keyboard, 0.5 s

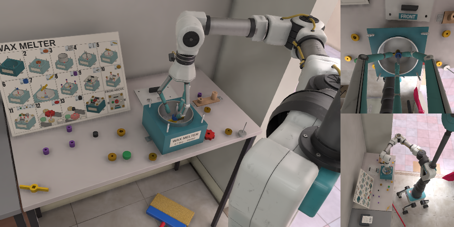R 101 648 794, 0 100 0, 100 0 -6, 31, tips 0 -22 200, 19 11 200, -19 11 200. Base. Camera 753, 8 64 77, 99 -13 0

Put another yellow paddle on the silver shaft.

> a66 r29 s47 q7
